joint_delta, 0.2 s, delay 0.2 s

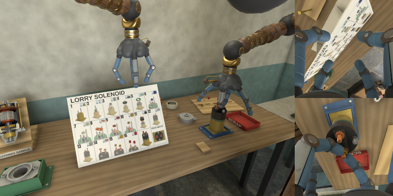R joints 33 77 -115 132 -117 81 -20, 407 -45 148, 0 0 -100, 55 -84 0, 9, tips 0 -13 162, 125 0 173, -2 15 162, -124 0 173. L joints 78 98 -99 129 -90 78 -49, 505 384 319, 0 0 -100, -17 -99 0, 83, tips 0 51 179, 52 0 179, 0 -51 178, -52 0 179. Torso joints 457. Base. Camera -191 553 569, 86 -28 -43, -32 -95 -3

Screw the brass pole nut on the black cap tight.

R483535482501512461315502t500498500i504500497m500501500r496500497 L500500501500501500500501i499500500m500500500r500500500 B500500500
